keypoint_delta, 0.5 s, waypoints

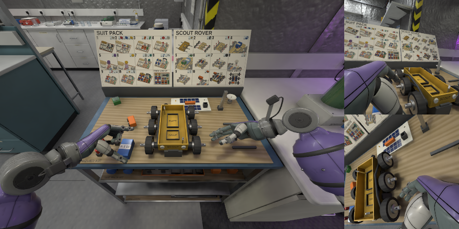R 164 376 255, -90 32 -30, 2 70 71, 76, tips 15 1 124, 24 92 125, 6 92 126, -10 41 66. L -150 362 231, 70 69 17, -2 26 -97, 68, tips 15 11 123, 15 -100 126, 6 -44 74, -10 -40 66. Base. Head 0 45. Camera 1322, 0 70 71, 100 0 0

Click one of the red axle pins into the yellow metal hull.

R500500500500497497500503503t500500500i500500500m500500500r500500500 L504487520448527524449552462t500475501i500521500m500500500r500500500 B500500500
